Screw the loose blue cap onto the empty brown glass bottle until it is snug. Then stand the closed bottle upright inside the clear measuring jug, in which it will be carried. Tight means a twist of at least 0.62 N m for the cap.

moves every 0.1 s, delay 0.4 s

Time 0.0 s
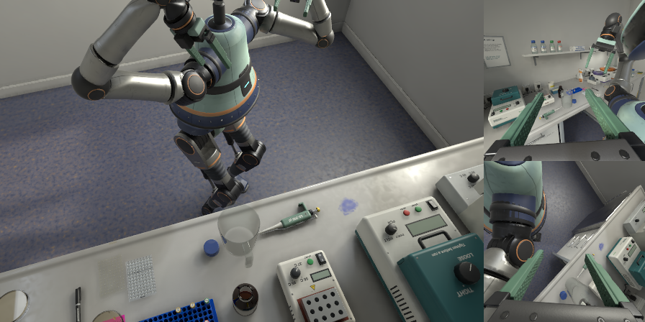C556 R484641423542590514581470450080e409636399 L538634476474506404404496526080e584696532

hold
R501500499
R504498496501501499500
R511496491502503497500e505501493
R518495485503505496500e509502487
R525494478505506495500e513503482
R531493470507508493500e515505479
R536493463508511491500e517508477
R541495454509514490500e519512474
R544498447510516490500e520515474
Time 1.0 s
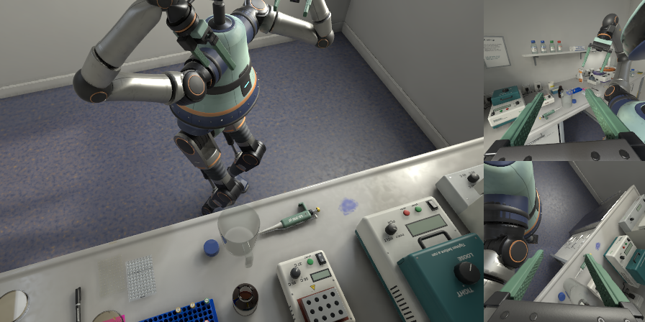C556 R488639419545588514578468446080e412636396 L538634476474506404404496526080e584696532

R545504438512518490500e521520473
R543511430513521490500e519525474
R540520421513524491500e517530476
R533530416513526492500e515533479
R524540412512528493500e510536483
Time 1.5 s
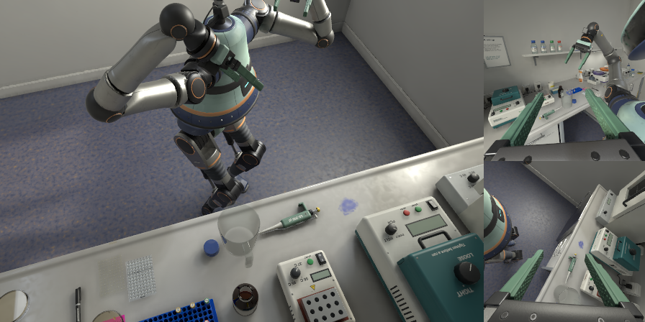C556 R506636400560578517562468428080e421641383 L538634476474506404404496526080e584696532

R513549410511529495500e506537487
R502558411510530497500e502539491
R490563418508529499500e499535495
R479565425506527501500
R471565434504525502500
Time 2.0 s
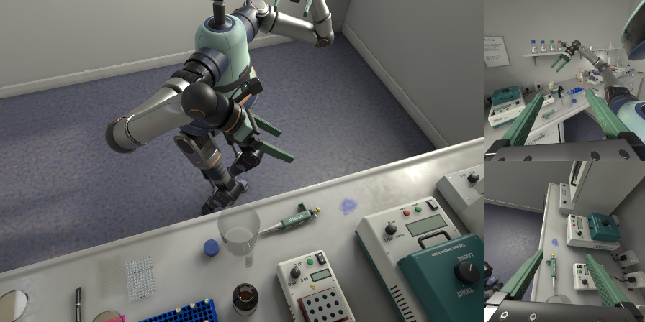C556 R527649354577564503515485402080e430656371 L538634476474506404404496526080e584696532

R466561444503523503500e491527503
R464554454502520504500e491520505
R465546464501516504500e491514505
R471535475501512503500e494513504
R479524484500509503500e496510503
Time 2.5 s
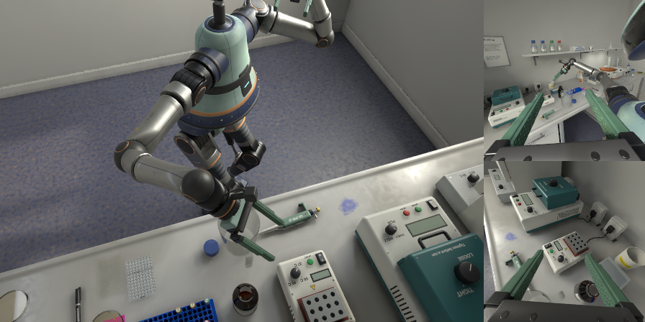C556 R520684311571565473465501407080e429675369 L538634476474506404404496526080e584696532

R488512491500505502500e497503502
Re499501501
hold
hold
hold
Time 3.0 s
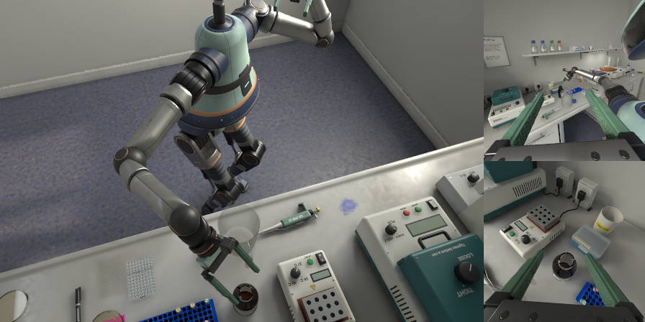C556 R504705294558570459441501419080e425683371 L538634476474506404404496526080e584696532

R502505500500500500482
R504509499
R505514497
R506515496
R505514497
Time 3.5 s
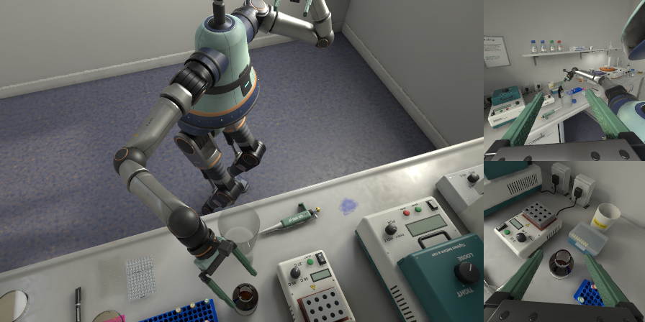C556 R503707293556571457439500421080e425683371 L538634476474506404404496526080e584696532

R503510498500500500460
R502507499500500500460
R501503499500500500460
R501501500500500500460
R500501500500500500463
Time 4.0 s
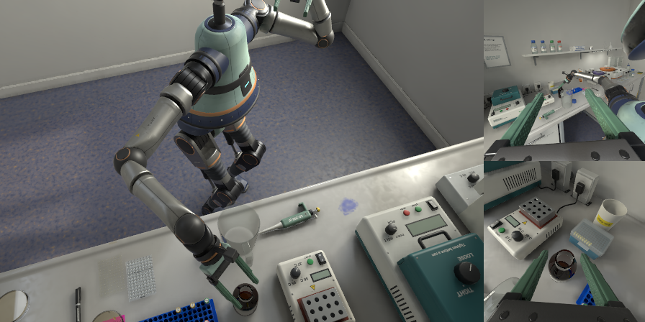C556 R505714291556571457439500421058e426682371 L538634476474506404404496526080e584696532

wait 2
R500493500 L500503495
R501483500 L500506488501501500500
R502466501 L500511480501503499500
R501454503499499500500 L500516473502504499500
R502448506499496500500 L500520468502503499500
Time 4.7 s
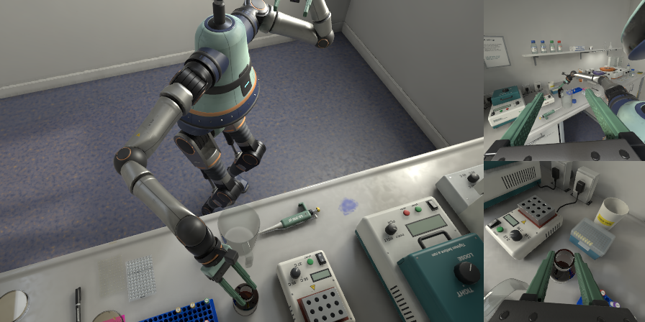C556 R506716291556571457439500421037e426681370 L538634476474506404404496526080e584696532

R503446510500494500500 L500521466502503499500
R504448515500493500500 L500521466502504499500
R506451521500492500500 L500521467502504499500e488518485
R508456530500491499500 L500523467502504498500e487518486
R510465538500491499500 L500524468502503498500e487516489
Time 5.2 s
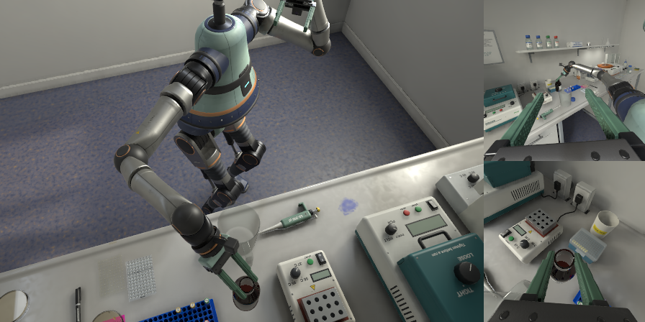C556 R506701292557571458440500420037e428677369 L538640465470509405405496530080e580703527

R512478546500491500500 L500524469503503499500
R513490551500491500500 L500525469503504499500
R513498553500491499500 L501526470502504499500
R513502554500490499500 L501527470502503499500
R513504555501490500500 L500528471502503498500
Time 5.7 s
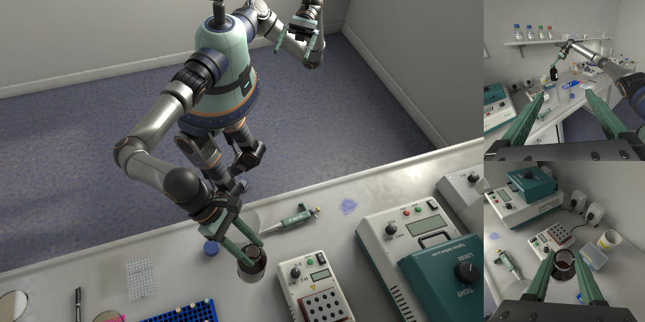C556 R510673306563571468455500411037e430669368 L538654445463514408407498537080e573713520

R513507554501490500500 L500528473502504498500
R513508553501490500500 L500529474502504499500
R513510554501491500500e495505502 L500531474502504499500
R512512554501491500500 L500531474502503498500
R512513553501490500500 L499531475502503498500e489507491
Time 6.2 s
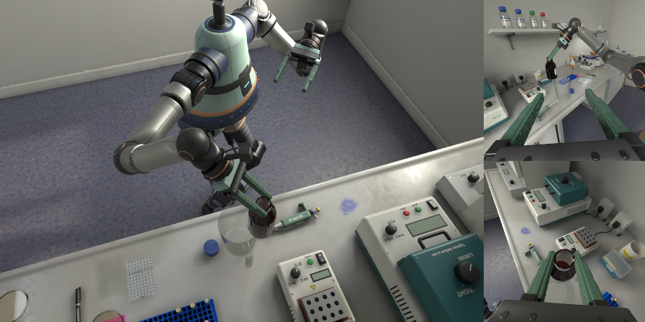C556 R517671335568571479471500404037e428676369 L538668428457519412410498543080e568720516

R512514552501490500500 L499530475502503498500
R511517551500491500500 L499530474502504499500
R510522548500491500500 L498529474502504499500
R509524541501491499500 L496526476502503498500
R506522528501493499500 L496519481501502498500
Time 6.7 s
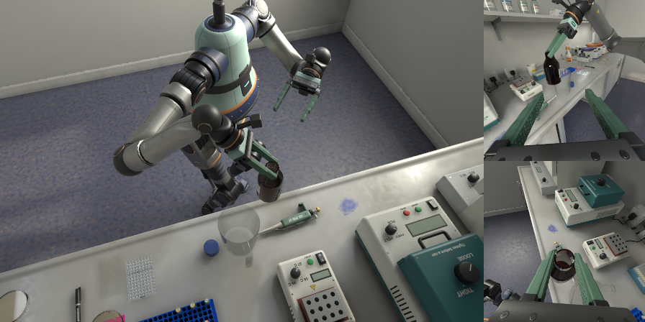C556 R523676361570571490485500401037e427679370 L538683415452523415413499549080e562724513

R502516513500496500500 L497511488
R501509505 L498505495
R500503501 L499501499501500500500
hold
hold
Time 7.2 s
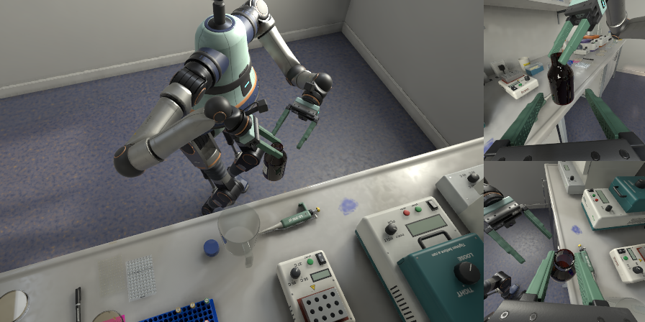C556 R529688386571570501502500400037e426680370 L536699400447528420417500555080e558724507

hold
hold
L498501495
L495503490
L489506481
L484508474
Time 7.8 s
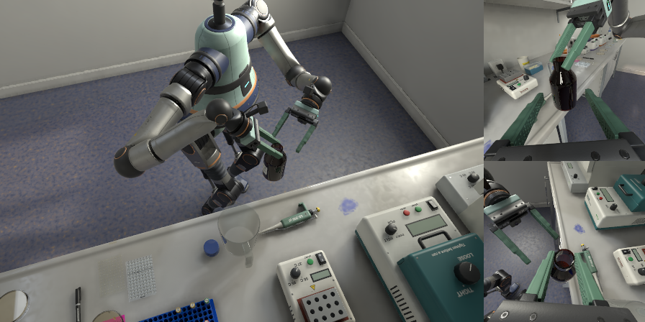C556 R529690387571571502504500400037e426681370 L536700399447529420417500556080e558724506

L481510471
L481510472
L484508477e495492487
L490505484499500500460e503491493
L495503491500500500460e503494496
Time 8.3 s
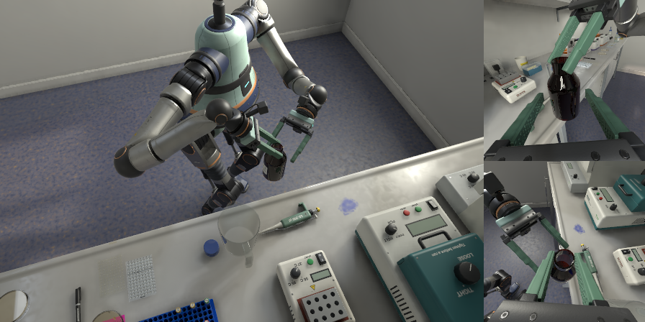C556 R529690387571571502504500400037e426681370 L530703390447529421417500556080e555722501

L498502496500500500460e501498498
L499500499500500500490
L500500500500499500490
L500500500500499500490
R500499501501500499500
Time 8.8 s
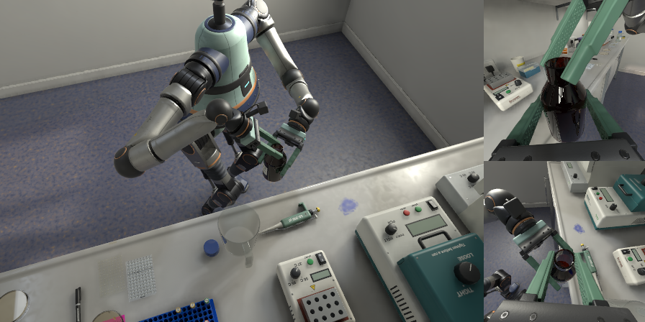C556 R529690386571571502504499400037e426681370 L524707381446529421417500556069e553719494

hold
hold
R501499501501500500527
hold
hold
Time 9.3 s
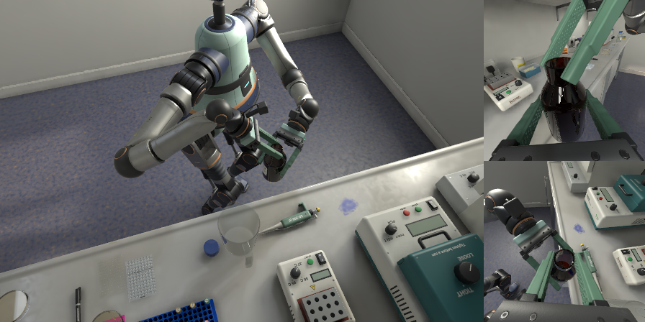C556 R529690387571571502504499400037e426681370 L524707380447528420417500556069e553719494

L499499500
hold
L500499500
R499499500
R497494499
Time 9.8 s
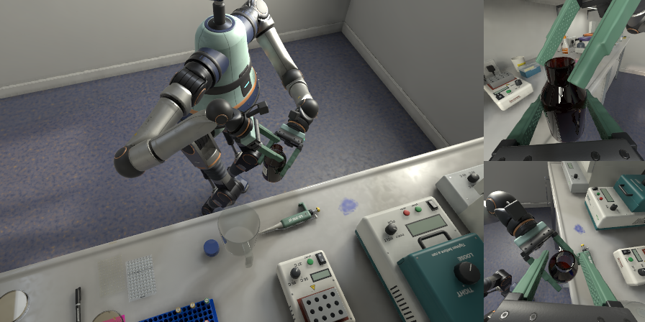C556 R530690387571571503504500400063e426681370 L524707380447528420417500555069e553719494

R494486496
R486479487
R477476476500501500500
R472484465500502501500
R471494458500503502500
R470504456499504503500e495519507
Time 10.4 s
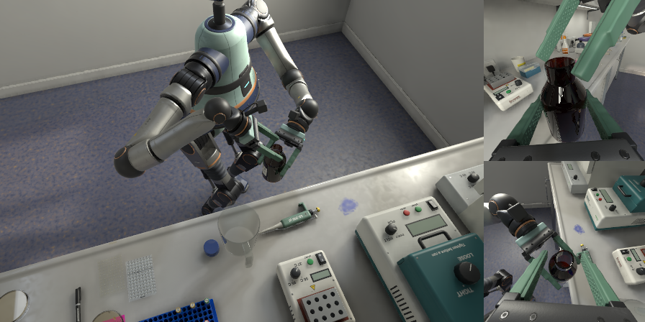C556 R528687386571571503504500400064e426681370 L524707380447528420417500555069e553719494

R468510456499505503500e493519509
R467516458500505503500
R466520462500504503500
R465524466499504504500
R464527469499505504500e490518515
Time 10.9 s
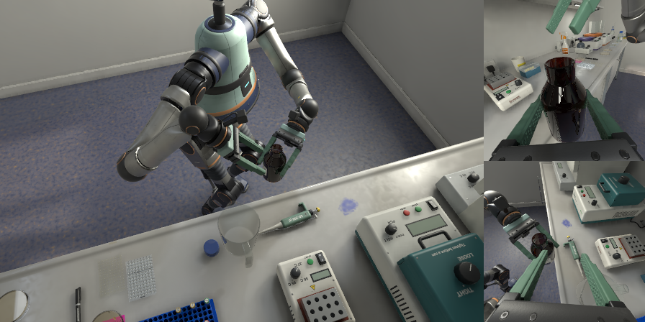C556 R514681368570572501501500400064e425691373 L524707380447528420417500555069e553719494

R464530472500505503500e481512519
R464533474500504503500e479510521
R467536477500504503500e484512520
R471540479500504503500e483509521
R478545481500504503500e485509520
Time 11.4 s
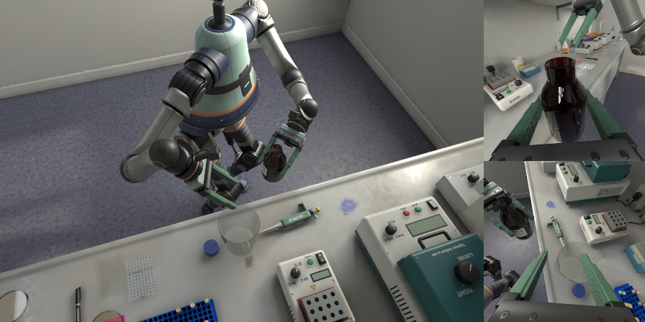C556 R495693349566575496493500400064e421703379 L524707380447528420417500555069e553719494

R484548483500504503500e490511518
R492549487500504503500
R499547491500504503500
R503536495500503502500
R504522498499502501500
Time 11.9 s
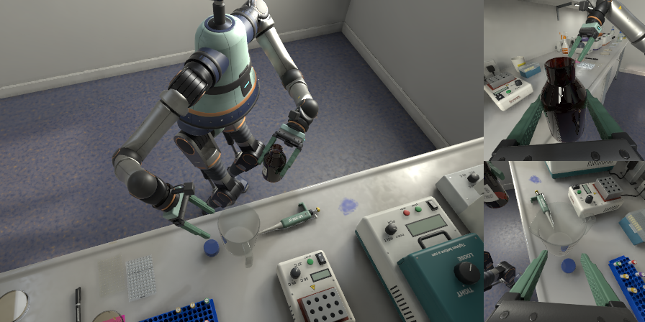C556 R478713337562578491486501401064e411708391 L524707380447528420417500555069e553719494

R503509499
R501503500
hold
hold
R501504500
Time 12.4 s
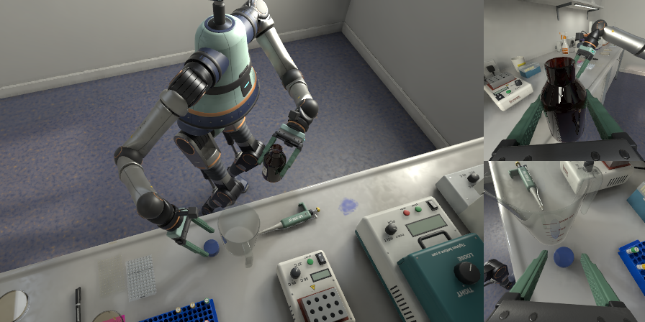C556 R477734332558581488480500402064e410713396 L524707380447528420417500555069e553719494

R502509499
R503515498
R504517498
R503515499
R503511499500500500460
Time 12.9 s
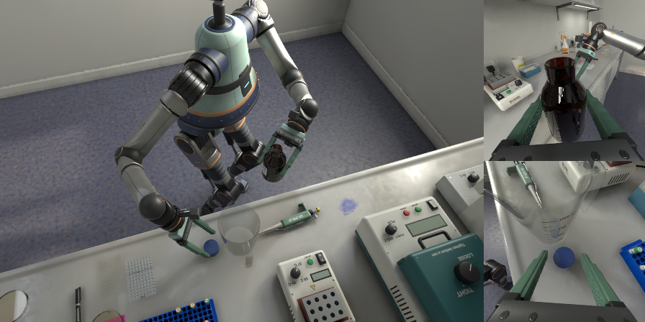C556 R478736332558581488479500402064e410714397 L524707380447528420417500555069e553719494

R502507500500500500460
R501503500500500500460
R500501500500500500460
R500500500500500500490
R500500500500500500490
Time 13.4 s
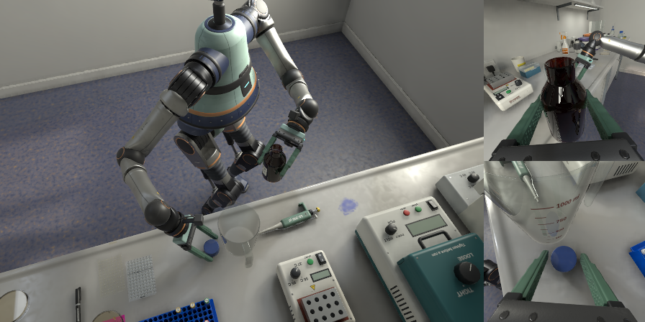C556 R480744331558581488480500402057e411716397 L524707380447528420417500555069e553719494

R500500500500500500490
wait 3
R499493500
R498484500
R496469500
R495457500500498500500
R495451502500493500500
R496449505501488501500
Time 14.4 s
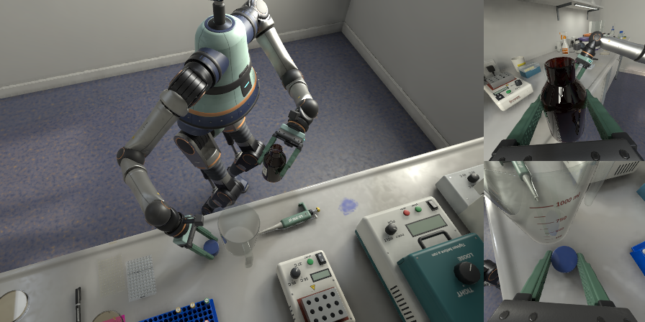C556 R480744331558581488480500402046e411716397 L524707380447528420417500555069e553719494

R498449508501485501500
R501449512500484500500e506471478
R506451519500484500500e504470482
R512455525501483500500e509476482
R519465532501483500500
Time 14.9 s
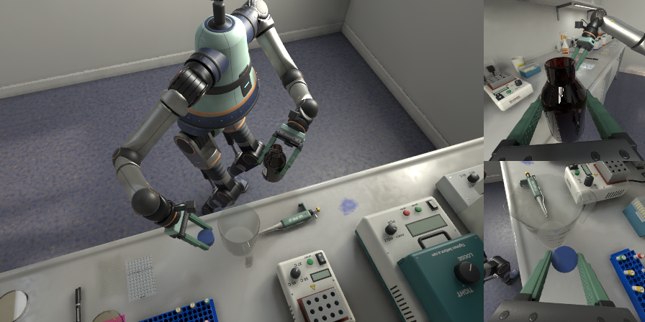C556 R477721332559581494489500401046e412707390 L524707380447528420417500555069e553719494

R524474538500484500500
R528481542500484500500
R531484543501483500500
R533486540501483500500
R535486538501483499500
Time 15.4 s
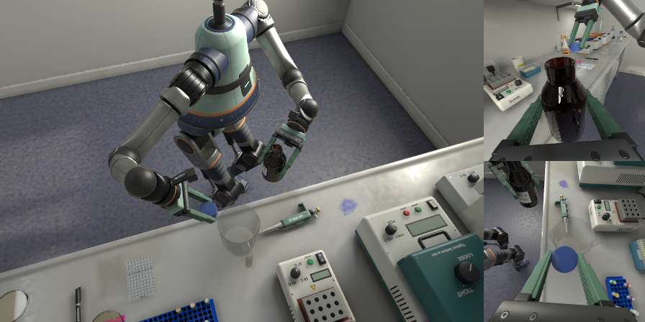C556 R482696344558581512520500402046e416694379 L524707380447528420417500555069e553719494

R536486537501483499500
R537486534501483499500
R540487532500484500500
R541488531500484500500
R540491530501484499500
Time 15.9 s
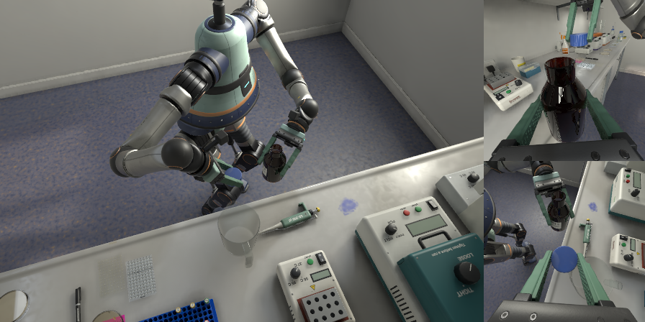C556 R497688363551581527547500411046e422685373 L524707380447528420417500555069e553719494

R537495526501485499500e531469494
R527502518500489499500e525482496
R516507511500493499500
R505505504
hold
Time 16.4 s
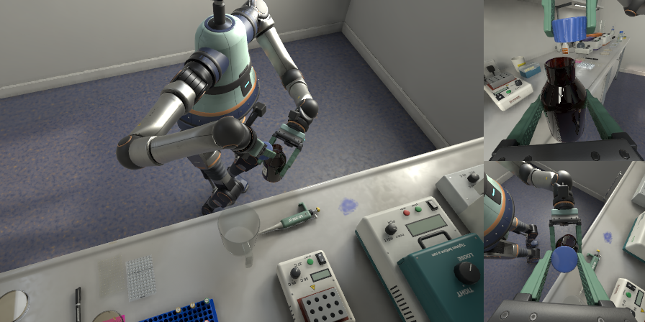C556 R518681381540581542572500430046e435664367 L524707380447528420417500555069e553719494

R500500500500500500500
hold
hold
R499504500
R499508501
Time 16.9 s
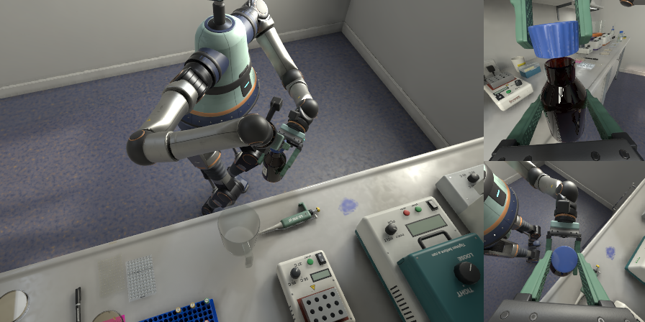C556 R528682388535581548581500442046e442659366 L524707380447528420417500555069e553719494

R499511501
R500512500
R500512500
R500510500
R500505500500504500500
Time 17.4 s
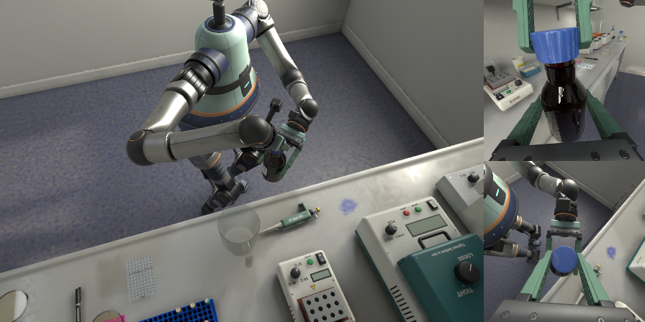C556 R528683388534581548581500442046e442660366 L524707380447528420417500555069e553719494

R500501499500510500500
R500499499500518500500
R501499499500525500500
R501500499501528500500
R501500499501528500500 L500500501500500500500
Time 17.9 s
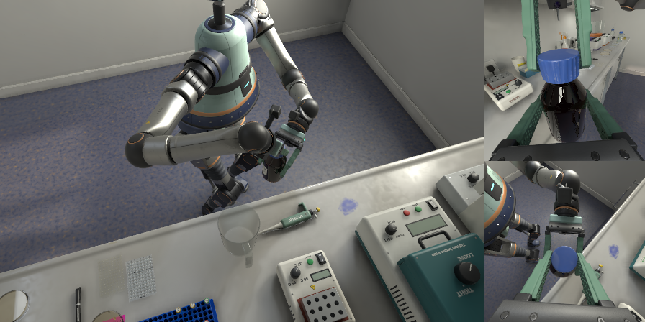C556 R528689388536581547580500440046e440662366 L524707380447528420417500555069e553719494

R501499499501528500500
R501499499501528500500
R500499499501528500500
R500499499501529500500
R500499499501528500500
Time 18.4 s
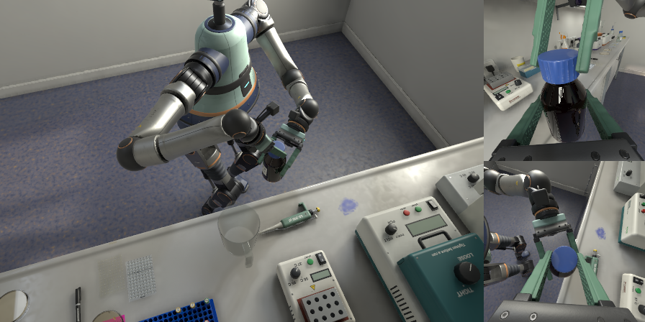C556 R528689387552581527547500411046e432668367 L524707380447528420417500556069e553719494

R500500499501528500500
R500500499501528500500
R499500499501529500500e516480497 L500500499
R499499499501528500500
R499500499501527500500
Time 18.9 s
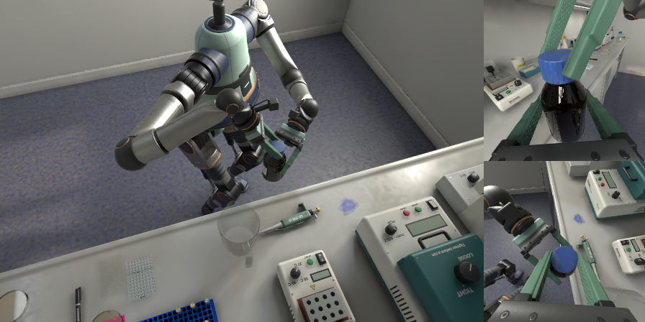C556 R529689386559581497495499400046e432668368 L524707381446528420417500556069e553719494

R499500499501521500500
R499500500500514499527
R499500500500508499500
hold
hold
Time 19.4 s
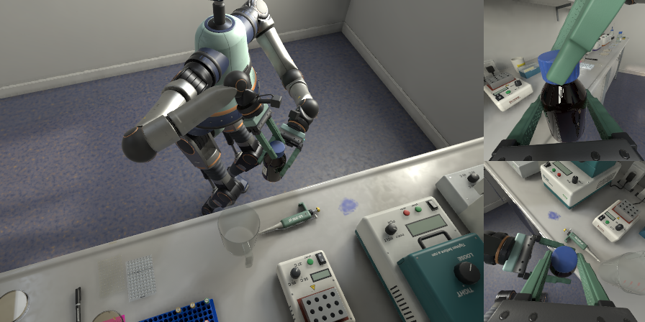C556 R529689385551581470451499413046e441656367 L524707380447528420417500556069e553719494

hold
hold
R500500500501499501500
R499501500503497506500
R499501500505495512500
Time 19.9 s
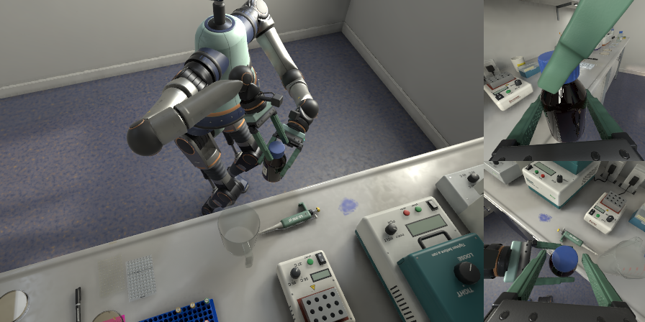C556 R528689385545580461435500424068e444651368 L524707380447528420417500556069e553719494

R499502501508492518500
R498503502511488522500e519490501
R498503501513486524500
R498502501513483523500
R498501502510473520500
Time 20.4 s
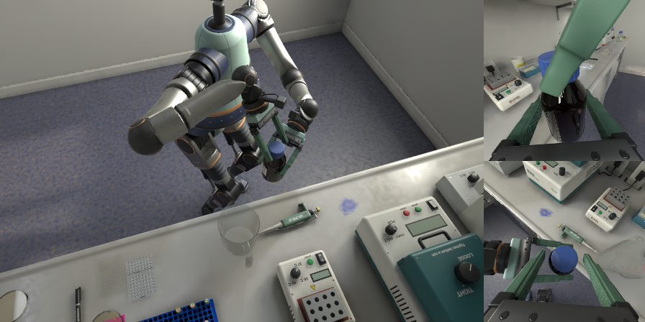C556 R528689385539586467439498421073e446650368 L524707380447528420417500556069e553719494

R498500502508461515500
R499500500504453509500
R500500500501448503500
R500500500500447500500
R499500500500447500500e499498501
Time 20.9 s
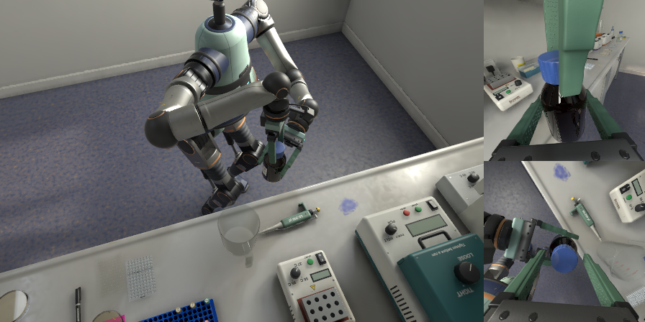C556 R527690386506600495470497405073e457645369 L524707380447528420417500556069e553719494

R500500500500446501500
R500499501500446500500
R500500500500446500500e499499500
R500500499500446501500
R500500500500446501500
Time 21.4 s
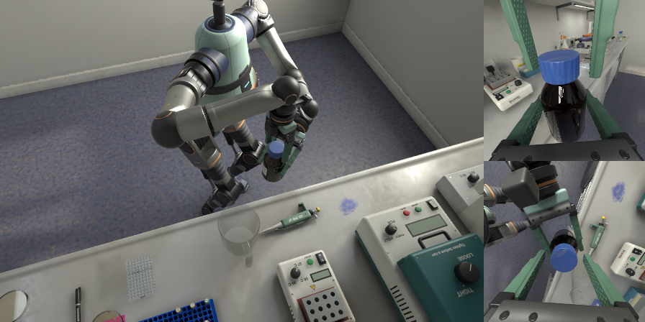C556 R527690386500600500559500419073e460644369 L524707380447528420417500556069e553719494

R500500501501447501500
R499500500501446500500e499501500
R500500500500446500500
R500500500500447500500e499498501
R500500500500447501500
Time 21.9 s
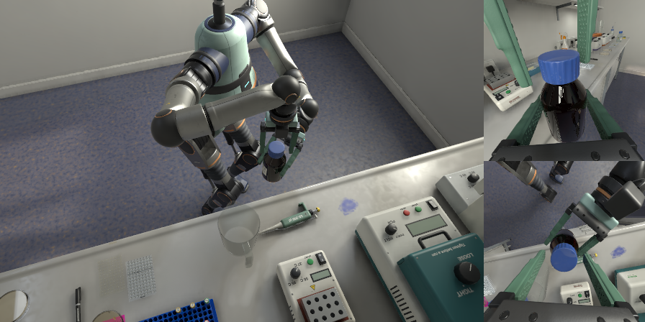C556 R527690386500600500600500506073e460644369 L524707380447528420417500556069e553718494

R500499500500446501500
R500500500500449501500
R500500501500458500500
R500500501500469500500
R500500500500483500500
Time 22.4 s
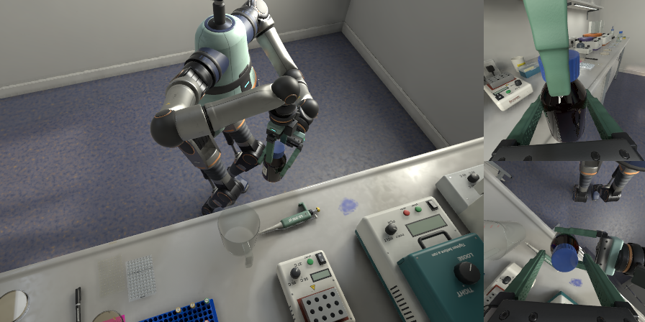C556 R527690386500600500549500587073e460644369 L524707380447528420417500556069e553719494

hold
hold
hold
R499501500
R498501499500500500460
